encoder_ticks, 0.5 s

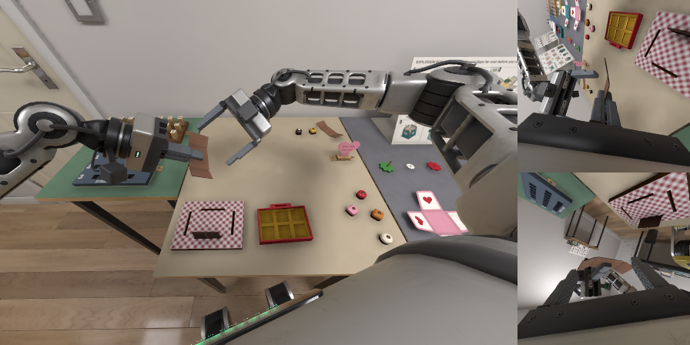R joints 83 46 -92 93 -28 56 -116, 435 -39 1004, -21 90 -39, -76 -40 -51, 95. L joints 60 42 -60 110 -79 59 44, 416 11 994, 0 -81 -58, 19 57 -80, 1. Torso joints 397. Base. Head -20 50. Camera 113 -26 1266, 60 -22 -77, -34 -94 0
2992,2569,997,3102,1728,2683,725,95,2735,2530,1370,3297,1155,2716,2547,1,397,0,0,2048,1822,2618

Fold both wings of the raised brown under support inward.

2744,2678,1074,3256,1966,2407,695,110,2733,2530,1369,3296,1154,2715,2546,0,398,0,0,2048,1824,2618
